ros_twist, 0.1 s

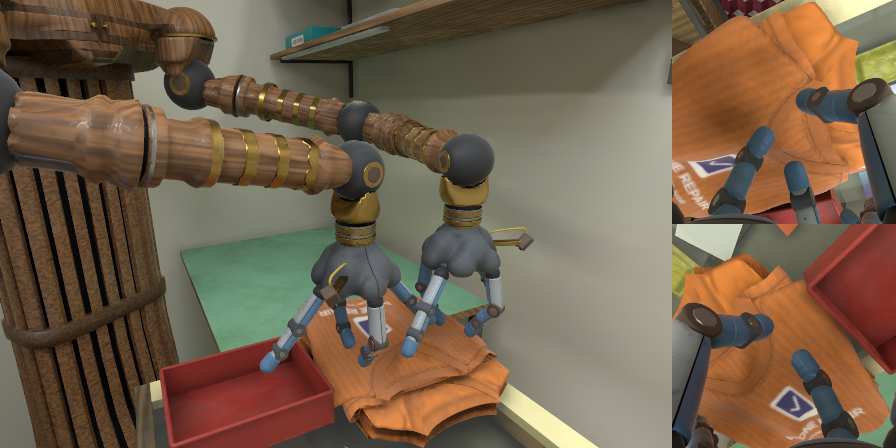R 698 -47 1003, -2 2 -100, -81 58 3, 31, tips 0 -27 178, 143 0 160, 0 23 177, -141 0 162. L 815 103 1002, -2 2 -100, 97 -23 -2, 36, tips 0 29 179, 146 0 157, 0 -27 178, -147 0 157. Base. Camera 969 -572 1377, -48 83 -28, 87 49 -3

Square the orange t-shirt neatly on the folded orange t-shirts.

right_twist: {linear: {x: 0.002, y: -0.001, z: -0.018}, angular: {x: 0.00, y: 0.00, z: 0.00}}
right_gripper: {position: 0.035}
right_thumb: {thumb_x: 0.000, thumb_y: 0.000, thumb_z: 0.000}
right_index: {index_x: 0.000, index_y: 0.000, index_z: 0.000}
right_middle: {middle_x: 0.000, middle_y: 0.000, middle_z: 0.000}
right_ring: {ring_x: 0.000, ring_y: 0.000, ring_z: 0.000}
left_twist: {linear: {x: -0.004, y: -0.004, z: -0.014}, angular: {x: 0.00, y: 0.00, z: 0.00}}
left_gripper: {position: 0.035}
left_thumb: {thumb_x: 0.000, thumb_y: 0.014, thumb_z: 0.015}
left_index: {index_x: 0.010, index_y: 0.000, index_z: 0.000}
left_middle: {middle_x: 0.000, middle_y: -0.042, middle_z: 0.014}
left_ring: {ring_x: 0.000, ring_y: 0.000, ring_z: 0.000}
cmd_vel: {linear: {x: 0.000, y: 0.000}, angular: {z: 0.00}}
